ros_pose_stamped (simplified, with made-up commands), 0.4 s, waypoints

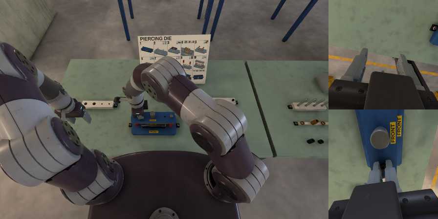R 385 117 992, -1 -1 -100, -100 -8 1, 12. L 330 380 1054, -1 0 -100, 0 -100 0, 63. Base. Head -1 61. Camera 8 2 1733, 48 -1 -88, -1 -100 0
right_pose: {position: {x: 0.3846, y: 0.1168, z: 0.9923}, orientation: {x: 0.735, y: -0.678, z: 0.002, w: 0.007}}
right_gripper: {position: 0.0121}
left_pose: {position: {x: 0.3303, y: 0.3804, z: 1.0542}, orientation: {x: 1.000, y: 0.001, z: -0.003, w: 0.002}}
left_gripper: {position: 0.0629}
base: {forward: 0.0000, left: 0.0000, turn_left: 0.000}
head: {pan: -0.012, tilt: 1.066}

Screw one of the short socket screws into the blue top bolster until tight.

right_pose: {position: {x: 0.3847, y: 0.1169, z: 0.9925}, orientation: {x: 0.735, y: -0.678, z: 0.002, w: 0.007}}
right_gripper: {position: 0.0271}
left_pose: {position: {x: 0.3302, y: 0.3804, z: 1.0542}, orientation: {x: 1.000, y: 0.001, z: -0.004, w: 0.002}}
base: {forward: 0.0000, left: -0.0002, turn_left: 0.000}
head: {pan: -0.013, tilt: 1.066}
